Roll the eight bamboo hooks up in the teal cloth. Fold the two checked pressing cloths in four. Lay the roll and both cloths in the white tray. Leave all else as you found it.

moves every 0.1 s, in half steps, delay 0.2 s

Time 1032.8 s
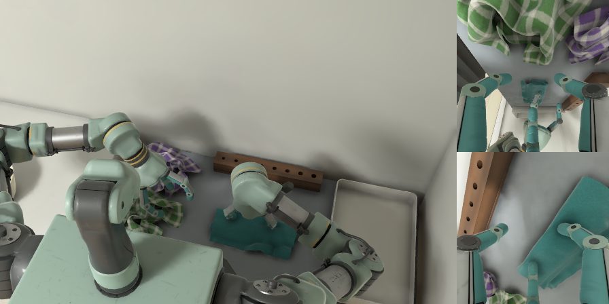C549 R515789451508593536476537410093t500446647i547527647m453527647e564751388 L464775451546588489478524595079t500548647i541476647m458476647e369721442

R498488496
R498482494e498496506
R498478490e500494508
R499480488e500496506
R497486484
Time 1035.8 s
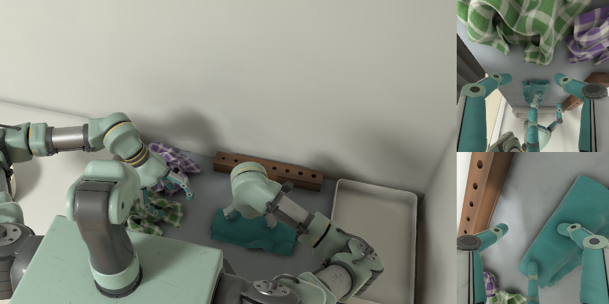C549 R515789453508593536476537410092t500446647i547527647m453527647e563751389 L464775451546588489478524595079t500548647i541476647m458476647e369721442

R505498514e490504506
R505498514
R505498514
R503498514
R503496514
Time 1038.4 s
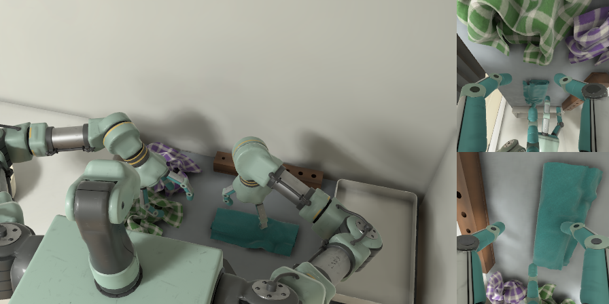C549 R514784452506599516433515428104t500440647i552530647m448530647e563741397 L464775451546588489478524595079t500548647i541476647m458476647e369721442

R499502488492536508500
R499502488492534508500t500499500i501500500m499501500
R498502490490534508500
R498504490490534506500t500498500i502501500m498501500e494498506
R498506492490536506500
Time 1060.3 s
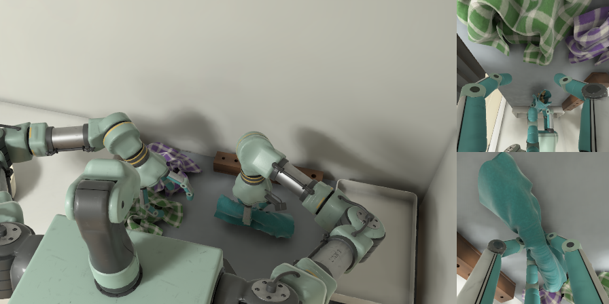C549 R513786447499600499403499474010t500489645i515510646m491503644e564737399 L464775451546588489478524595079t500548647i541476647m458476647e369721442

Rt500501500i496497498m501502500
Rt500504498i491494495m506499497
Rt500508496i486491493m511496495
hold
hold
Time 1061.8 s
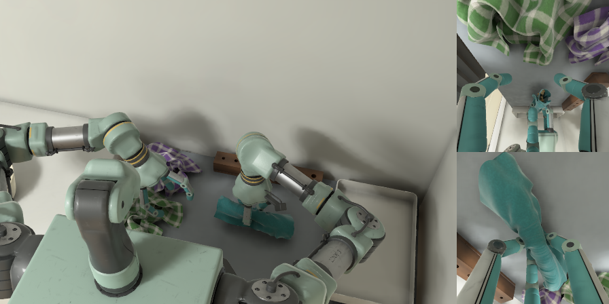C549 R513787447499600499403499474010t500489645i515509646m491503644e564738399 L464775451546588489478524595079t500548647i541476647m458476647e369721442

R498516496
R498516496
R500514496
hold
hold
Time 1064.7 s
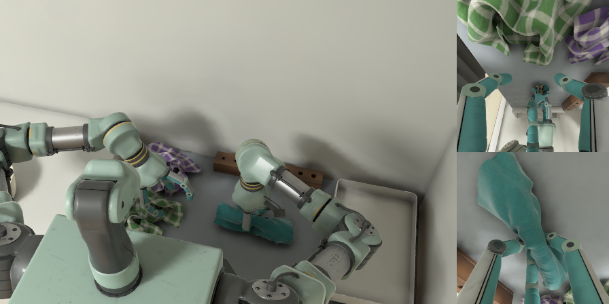C549 R513792447499600499403499474010t500489645i515509646m491503644e562741398 L464775451546588489478524595079t500548647i541476647m458476647e369721442

R507496520
R507496520
R507494518
R507494518
R507494520
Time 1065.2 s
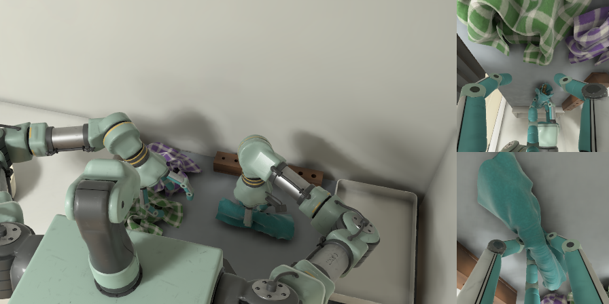C549 R514792451499600499403499474010t500489645i515510646m491503644e561741399 L464775451546588489478524595079t500548647i541476647m458476647e369721442

R505494520
R507492520e486504509
R507492518
R509492518
R507492518
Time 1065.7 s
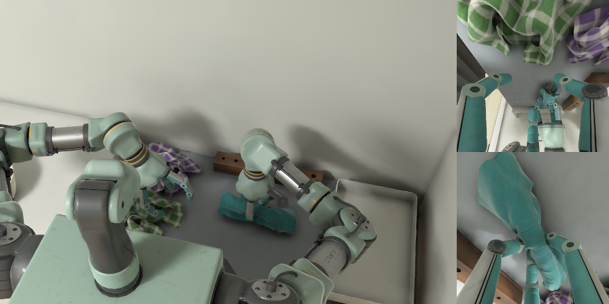C549 R516791456499600499403499474010t500489645i515509646m491503644e559740401 L464775451546588489478524595079t500548647i541476647m458476647e369721442

R509490520
R507492518
R509492518
hold
hold
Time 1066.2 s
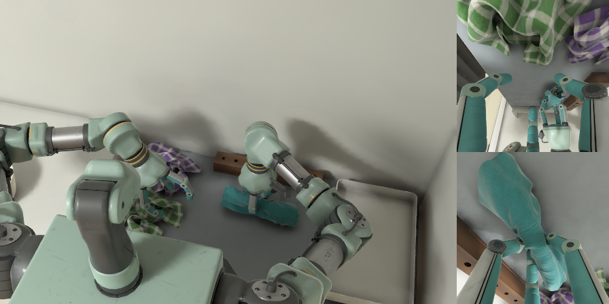C549 R517790460499600499403499474010t500489645i515509646m491503644e558739403 L464775451546588489478524595079t500548647i541476647m458476647e369721442

hold
hold
hold
R502490494 L502492498496498494500t500499500i499500500m501500500
R502484490 L504486498490494490500t500494499i493504499m507504499
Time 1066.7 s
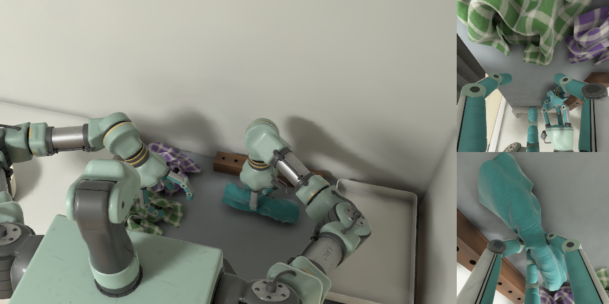C549 R518790461499600499403499474010t500489645i515509646m491503644e557739403 L464775451546588489478524595079t500548647i541476647m458476647e369721442

R505478488 L506482498489492483500t500497500i498501500m503502500
R505478486 L508480496487492483500t500493499i491505499m509505499
R505478486 L510480496487492481500t500499500i500500501m501500500
R503478486 L510482498487492481500m501500500
R505478486 L512484499487492481500t500500501i501499500
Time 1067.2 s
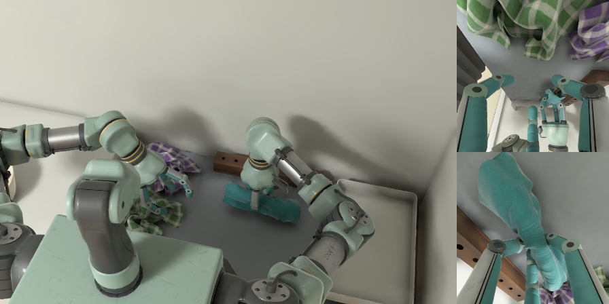C549 R518787459499600499403499474010t500489645i515509646m491503644e560737403 L466772451555582485476533591065t500541646i534480646m465480646e366723440

R505478486 L512486499489492481500t500498500i498501500m501501500
R505476486 L514488497487492481500t500495499i493504498m506504499
R505478486 L514490497487492481500t500497500i497502500m503502500
R503478486 L514492497487492483500t500495499i494504499m506504499
R505478486 L514494497489492483500t500489498i488507497m512507497e498520490
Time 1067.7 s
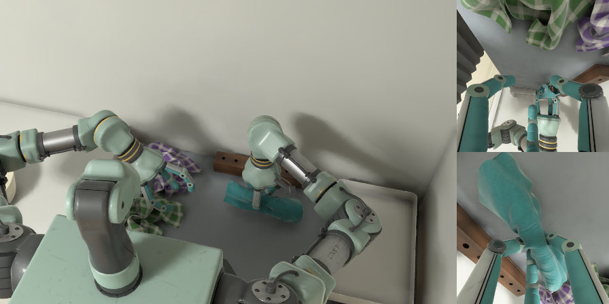C549 R519783457499600499403499474010t500489645i515509646m491503644e563734402 L468769451566573481476544586059t500539646i532481646m468481646e364728437

R505478488 L516496497489492483500t500498500i498501500m502501500e498520490
R505478486 L518498497489492483500i503499501m497498501
R503478486 L520500499489494483500i506496502
R503478486 L520500497489494485500i503498501
R505478486 L522500497491494486500
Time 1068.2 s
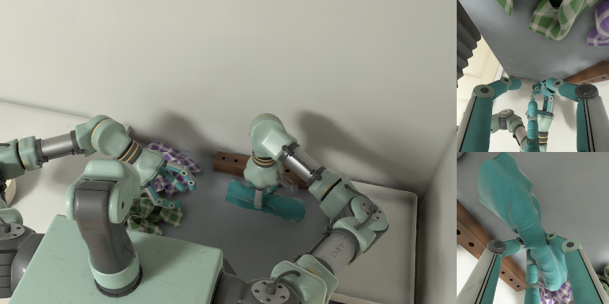C549 R520779454499600499403499474010t500489645i515509646m491503644e565731402 L472769450575563479477554581053t500535646i529483646m471483646e363732435

R505478488 L522502497491492486500m500500501
R505478486 L524504497491492486500t500497500i495503499m505503499
R503478486 L526504497491494486500t500498500i499501500m501501500
R505478486 L528504495489494485500t500495499i493504498m506504498
R505478486 L528506495489494485500t500499501i501500501m500500501
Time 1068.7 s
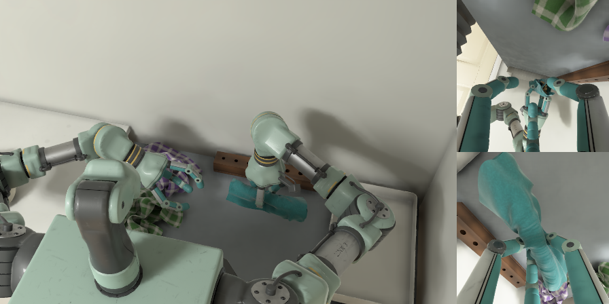C549 R521775452499600499403499474010t500489645i515509646m491503644e568728401 L477769450582553478480562576049t500534646i528484646m472484646e365738433

R505476486 L528508497489492485500t500498500i497502500m503502500
R505478488 L528510495491494486500t500501501i503499501m498499501
R502484490 L520506497t500501500i502499500m498499500
hold
L504498496500498498500
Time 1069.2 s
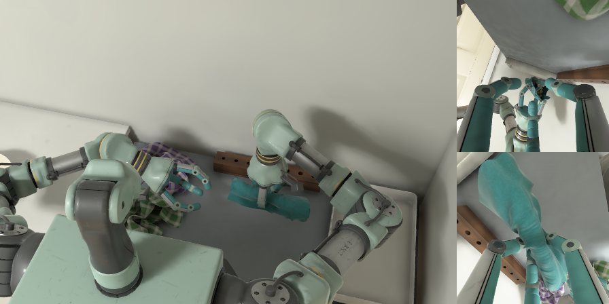C549 R522771450499600499403499474010t500489645i515509646m491503644e570725401 L483771450587543478483569570047t500532647i527484646m473485646e369745430

hold
L500498496
hold
L502498498502502496500t500498500i497501500m503501500
L508500498508504492500t500491498i489506497m511506497
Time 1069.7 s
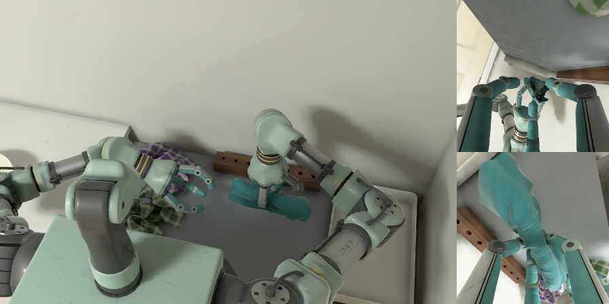C549 R522771450499600499403499474010t500489645i515509646m491503644e570724401 L483771450588543479483570570050t500533646i529484646m471484646e369745430

L514500499513506487500t500496500i496502500m504502500
L518500499517506485500t500492498i491505497m509505497
L518500499517506483500t500500501i500500501m500500501
L518500499519506483500t500496499i494503498m506503498
L518502499519506483500t500490497i487507495m513507495
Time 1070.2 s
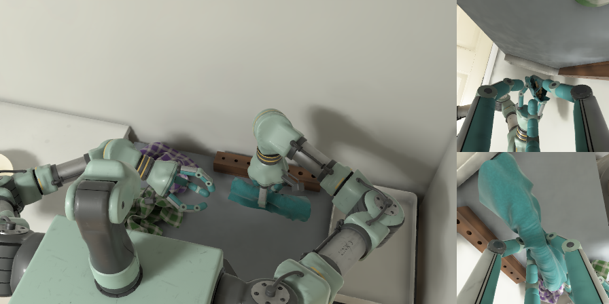C549 R522771450499600499403499474010t500489645i515509646m491503644e570724401 L486771450590537479491565576031t500525645i520489645m480488645e371749429

L518502499517506483500t500499500i500500501m500500501
L518502499517506483500t500495498i494504498m506504498
L518502497517508483500t500503503i505497504m495497504
L518502499519506485500t500500502i501499503m499500503
L518500499519506485500t500500502i502499503m498499503
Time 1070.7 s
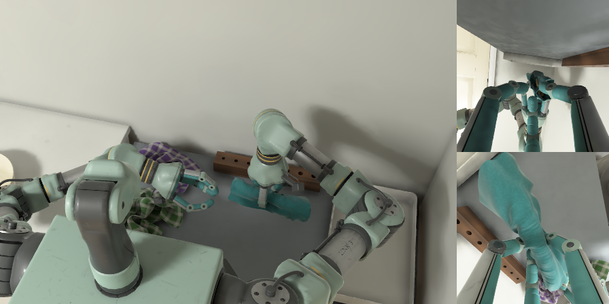C549 R522771450499600499403499474010t500489645i515509646m491503644e570724401 L489772450593529479501556583018t500519644i514492643m486492643e375754426

L518500499517506483500t500496501i498501501m502501501
L516500499517506483500t500497500i499501500m501501500
L514500499515506487500t500493497i490506495m510506495
L508500498t500499500i499501500m501501500
L504498500504502496500t500494498i493504497m507504497
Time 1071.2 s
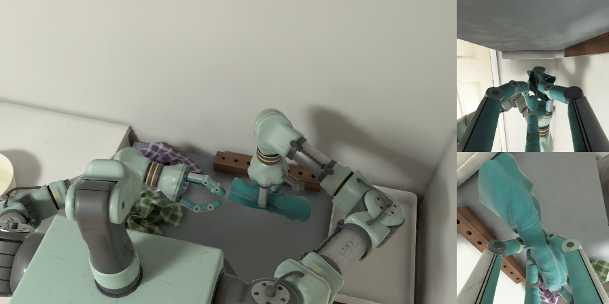C549 R522771450499600499403499474010t500489645i515509646m491503644e570724401 L493773450595520477512544589015t500516646i513492646m487492646e379758424

Lt500490496i489507494m511506494
Lt500502501i503498502m497498502
hold
L500498496t500506503
L504498496
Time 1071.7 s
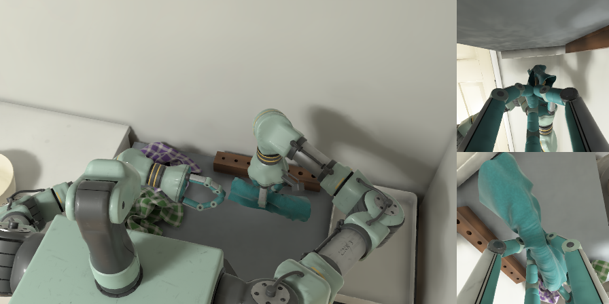C549 R522771450499600499403499474010t500489645i515509646m491503644e570724401 L494773451595519476514542590009t500514645i511494645m489494645e380759424

L508500494
L512500495
L514500495
L514500495
L514500495
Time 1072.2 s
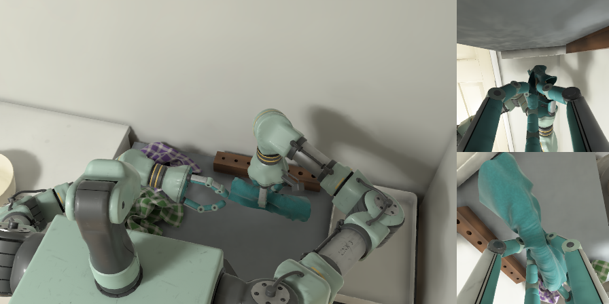C549 R522771450499600499403499474010t500489645i515509646m491503644e570724401 L495773450595519476514542590016t500516647i514492647m487492647e381759424

L514500495
L512500495
L512500495
L512498495
L512498495
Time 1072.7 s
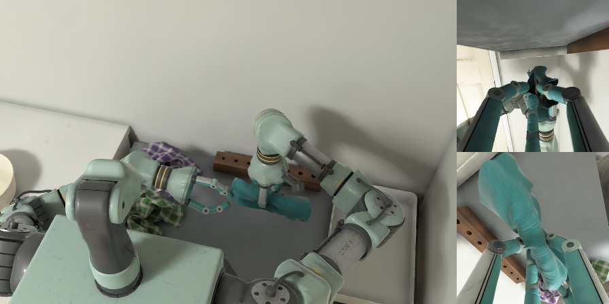C549 R522771450499600499403499474010t500489645i515509646m491503644e570724401 L499774450595519476514542590016t500516647i514492647m487492647e384760424

L512498495
L512498495
L514496497
L514496499
L512496501
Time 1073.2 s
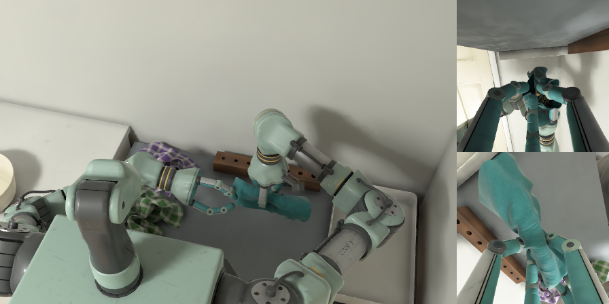C549 R522771450499600499403499474010t500489645i515509646m491503644e570724401 L501774449595519476514542590016t500516647i514492647m487492647e386760425

L510498500
hold
R498496498
hold
hold
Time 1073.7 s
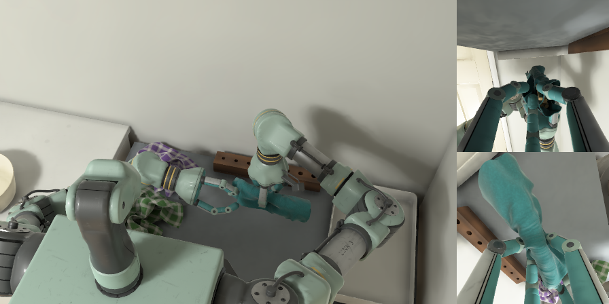C549 R522771450499600499403499474010t500489645i515510646m491503644e570724401 L503774449595519476514542590015t500516647i514492647m487492647e388760425

hold
hold
L500496498
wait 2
L500496500
L502496502t500495500i496502500m504502500
Li495503500m505503500
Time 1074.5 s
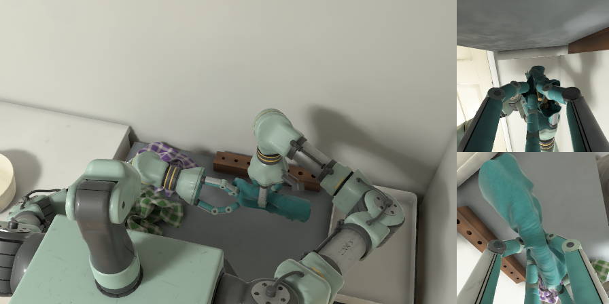C549 R522771450499600499403499474010t500489645i515510646m491503644e570724401 L503774450595519476514542590015t500516647i514492647m487492647e388760425

Lt500495500
Lt500495500i495503500m505503500
Lt500495500i495503500m505503500
Lt500494500i495503500m505504500
Lt500500499i494503499m506504499
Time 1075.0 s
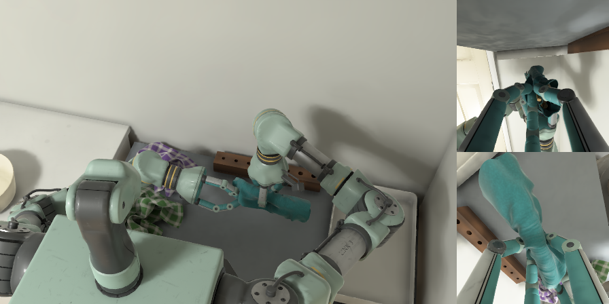C549 R522771450499600499403499474010t500489645i515510646m491503644e570724401 L504774450595519476514542590001t500508647i507496648m493495648e388760426

Li493504498m507505498
Lt500495498i494504497m506504497
Lt500492498i493504495m508504495
Lm507503495
hold
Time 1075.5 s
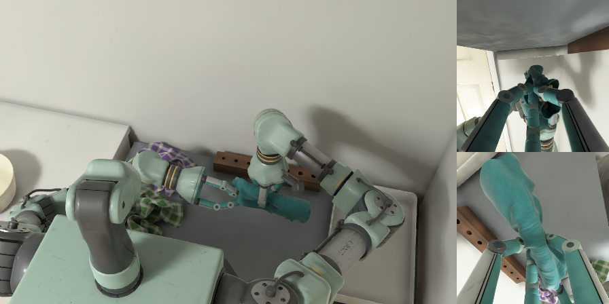C549 R522771450499600499403499474010t500489645i515510646m491502644e570724401 L504774450595519476514542590000t500507648i507497648m494497648e388760426

hold
hold
hold
hold
L496496498492498502500t500496498i493504497m506504497
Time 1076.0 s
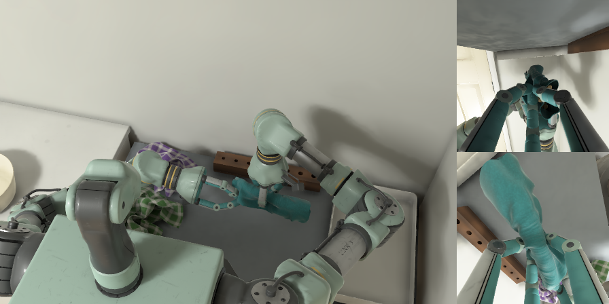C549 R522771450499600499403499474010t500489645i515510646m491503644e570724401 L504774450595519476514542590000t500507648i507496648m494496648e388760426

L492496500482496505500t500498498i496502497m503502497
L490496500474494507500t500506499i504497499m495497499
L492496500472494507500t500502499i501499499m498499499
L494496498472494507500t500509500i508496500m492496500
L496496498474494507500t500508500i508496500m492496500
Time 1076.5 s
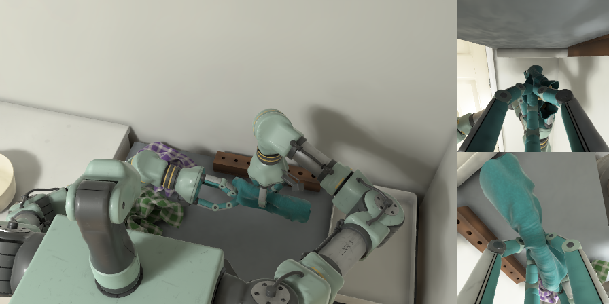C549 R522771450499600499403499474010t500489645i515510646m491503644e570724401 L503773450595519477510553584004t500510647i508495647m492495647e387760426

L496496498480496505500t500507500
hold
Lm497499500
hold
hold
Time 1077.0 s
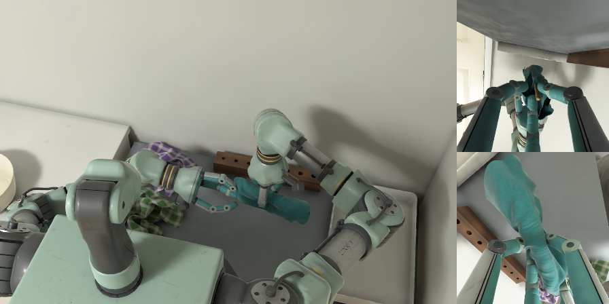C549 R522771450499600499403499474010t500489645i515510646m491502644e570724401 L502773450595519477506564577020t500518647i516491647m485491646e386759426

L500494502t500499500i498501499m499500500
L502492508i499500500
L502490510t500496499i495503498m504502499
L502490510t500493497i491505496m508505497
Rm511497494 L502492506
L500494504t500496498i494503497m505504497
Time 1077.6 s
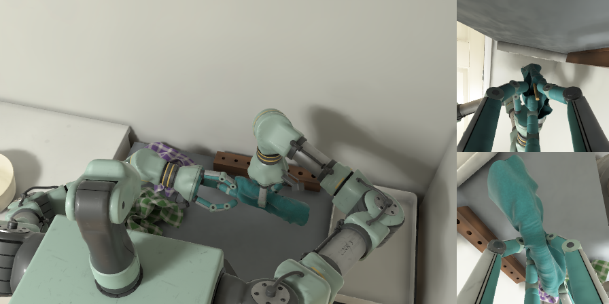C549 R522771450499600499403499474010t500489645i515510646m491502645e570724401 L502772452595519477506564577012t500514645i511493645m488492645e387758427

L500496502t500500501i501500501m500501500
Lt500501501i503498502m498500501
Lt500501501
hold
Li502499501m498500501
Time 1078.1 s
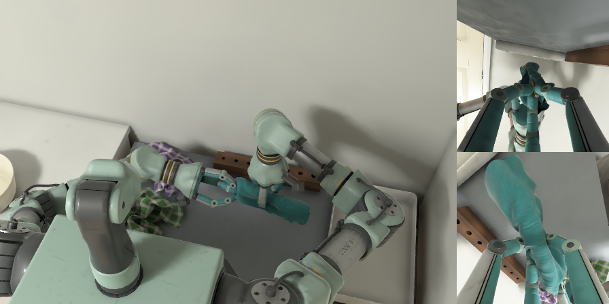C549 R522771450499600499403499474010t500489645i515510646m491502644e570724401 L502772453595519477506564577008t500513645i509495644m489493645e387758427

Lt500501500
Lt500501501m498499501
hold
Lt500501501i501499501
hold
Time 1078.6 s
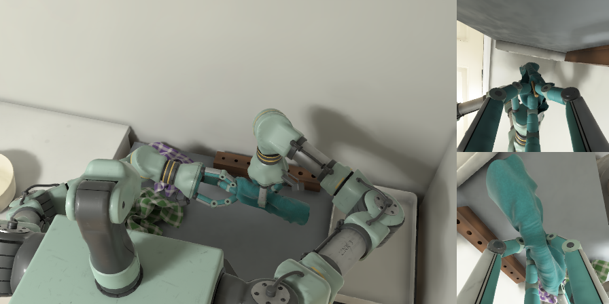C549 R522771450499600499403499474010t500489645i515510646m491502644e570724401 L502772453595519477506564577010t500513646i511494645m488493645e387758427

hold
hold
hold
hold
hold
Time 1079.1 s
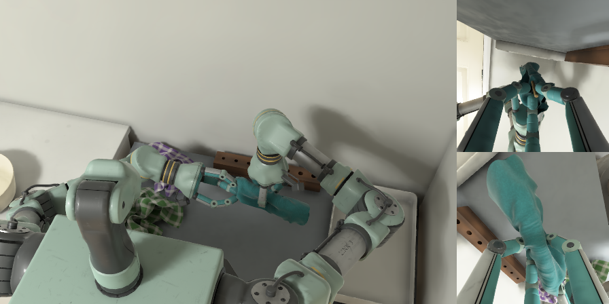C549 R522771450499600499403499474010t500489645i515510646m491502644e570724401 L502772453595519477506564577012t500514646i512493646m488493645e387758427

hold
hold
hold
hold
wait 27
L502496500
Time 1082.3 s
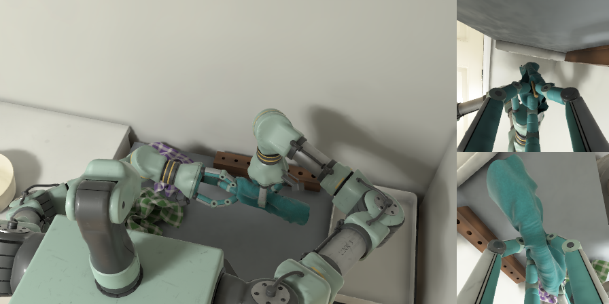C549 R522771450499600499403499474010t500489645i515510646m491502644e570724401 L502772453595519477506564577012t500514646i512493646m488492645e387758427

L504496500t500499499i498501499m501501500
Lt500497499i497502498m502502499
Lm502502499
L502498498
Li499501500
hold
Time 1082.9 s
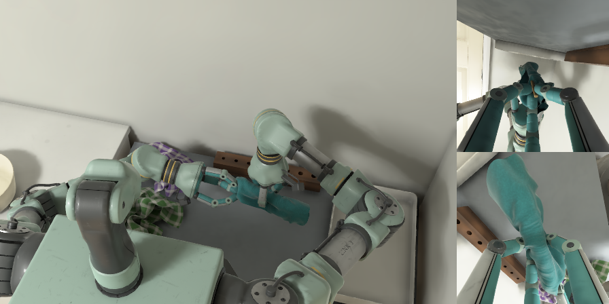C549 R522771450499600499403499474010t500489645i515510646m491502644e570724401 L503772453595519477506564577007t500512646i509495644m490493645e388758428

hold
Lm501502500
hold
Li499500500
hold
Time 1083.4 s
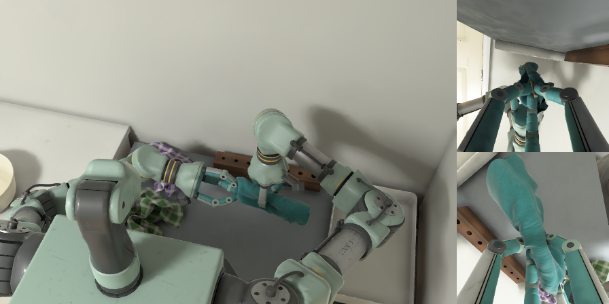C549 R522771450499600499403499474010t500489645i515510646m491502644e570724401 L503772453595519477506564577006t500512646i508495645m491493645e388758428

hold
Li499501500
Lt500498499
hold
hold
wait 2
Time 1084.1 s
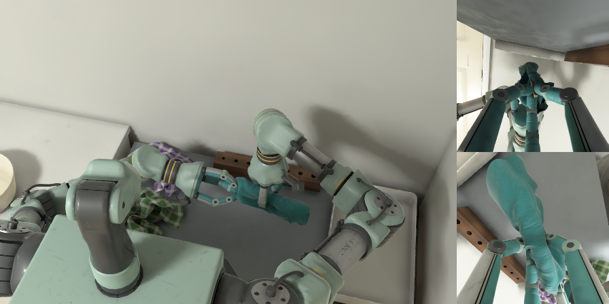C549 R522771450499600499403499474010t500489645i515510646m491502644e570724401 L503772453595519477506564577005t500511646i507496645m491493645e388758428

hold
hold
hold
hold
hold
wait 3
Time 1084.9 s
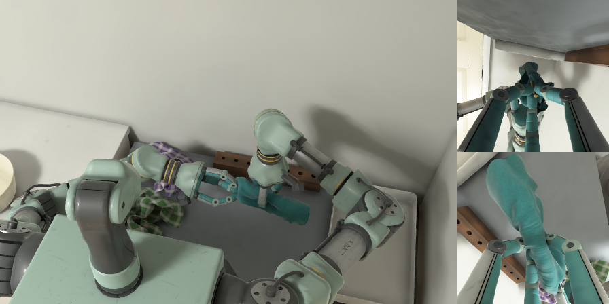C549 R522771450499600499403499474010t500489645i515510646m491502644e570724401 L503772453595519477506564577005t500511646i507496645m491493645e388758428

hold
hold
hold
hold
hold
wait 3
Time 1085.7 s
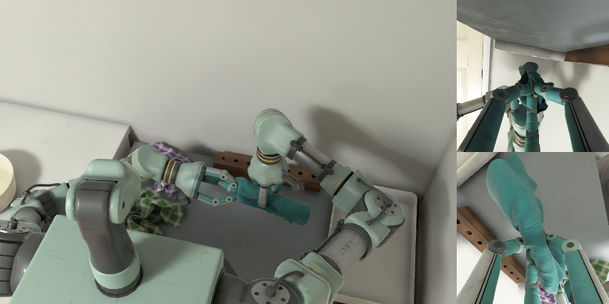C549 R522771450499600499403499474010t500489645i515510646m491502644e570724401 L503772453595519477506564577005t500511646i507496645m491493645e388758428

hold
hold
hold
hold
hold
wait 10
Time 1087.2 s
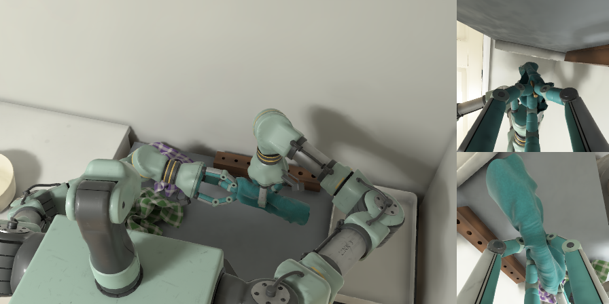C549 R522771450499600499403499474010t500489645i515510646m491502644e570724401 L503772453595519477506564577005t500511646i507496645m491493645e388758428

hold
L498496498
L492496498
L488496497
L484496499
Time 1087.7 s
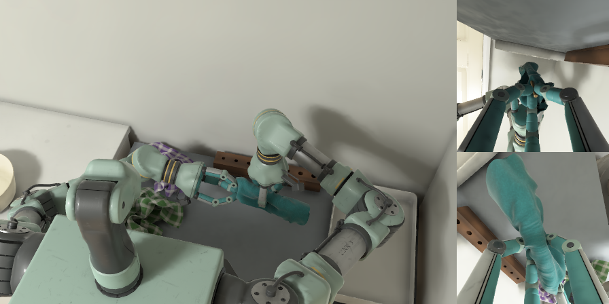C549 R522771450499600499403499474010t500489645i515510646m491502644e570724401 L503772453595519477506564577005t500511646i507496645m491493645e388758428

L484496499
L482494499m501502499
L484494497
L484494497
L484496497
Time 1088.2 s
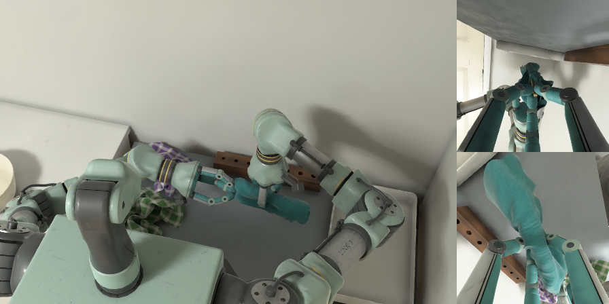C549 R522771450499600499403499474010t500489645i515510646m491502644e570724401 L500772453595519477506564577005t500511646i507496645m490493645e385758427

L482496497
L482496497
L484494497
L484494497
L484494499
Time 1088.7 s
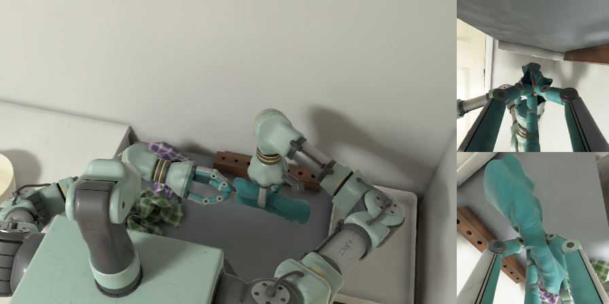C549 R522771450499600499403499474010t500489645i515510646m491502644e570724401 L496771453595519477506564577005t500511646i507496645m490493645e382757427

L484496499
L484496497
L484496497
L486494497
Lt500499500i499500500m501501500
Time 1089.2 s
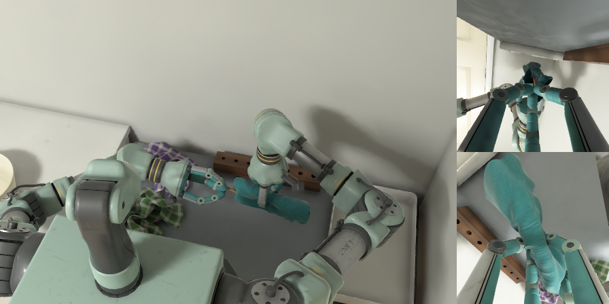C549 R522771450499600499403499474010t500489645i515510646m491502644e570724401 L493771453595519477506564577003t500510645i507496645m491494645e380757426

L496496498t500498502i499500502m500501502
Lm501501502
Lt500497501i498501501m502501501
Lt500495500i497502500m504502500
Lm504502500
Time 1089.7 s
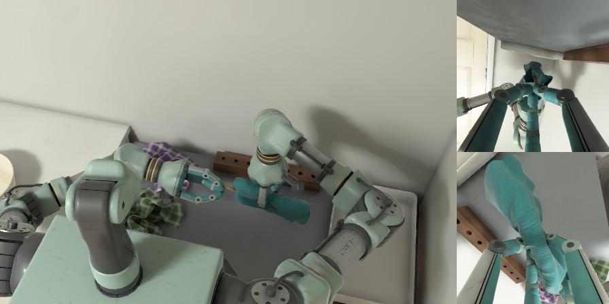C549 R522771450499600499403499474010t500489645i515510646m491502644e570724401 L492770453595519477506564577001t500509647i507496647m492495647e379756426

Lt500503499i503499499m499499499
L500496502t500505499i504498499m497498499
L500494506t500501499i501500499m500500499
L500494508t500507500i506497500m494497500
L500494508t500503500i503498500m497499500
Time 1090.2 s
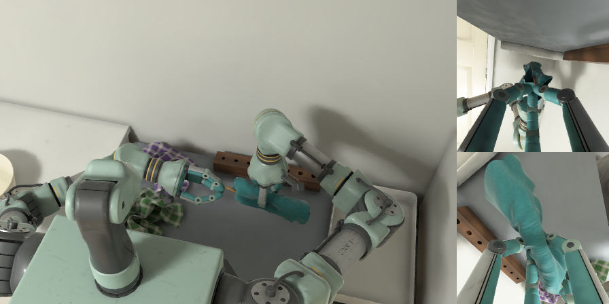C549 R522771450499600499403499474010t500489645i515510646m491502644e570724401 L492770454595519477506564577005t500511647i509494646m491494646e379756426

L500494506t500510500i509495500m491495500
L500494504
L502496502
L504498498
L508498496
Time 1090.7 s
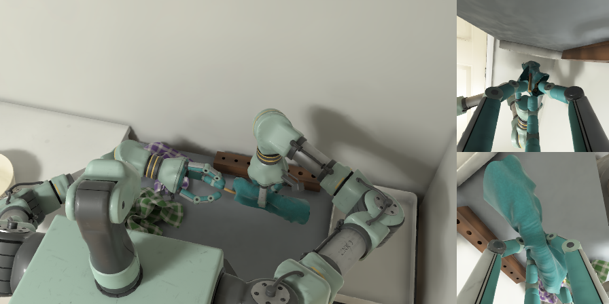C549 R522771450499600499403499474010t500489645i515510646m491502644e570724401 L492770455595519477506564577024t500521647i517490646m483490646e380756427

L512498495
L516500493
L520500493
L524502491
L526500491
